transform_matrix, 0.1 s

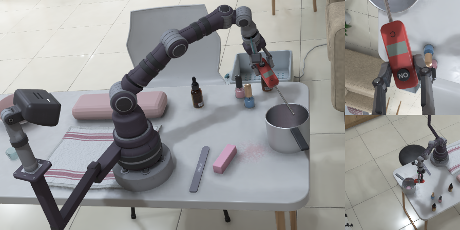R 274 286 199, 8 32 -94, -74 -61 -28, 32. Camera 712 -852 908, -46 69 -56, 88 44 -19
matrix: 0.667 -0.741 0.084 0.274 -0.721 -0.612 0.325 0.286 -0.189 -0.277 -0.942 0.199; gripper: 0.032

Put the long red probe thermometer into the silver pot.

matrix: 0.664 -0.743 0.084 0.275 -0.723 -0.608 0.328 0.286 -0.193 -0.278 -0.941 0.198; gripper: 0.018
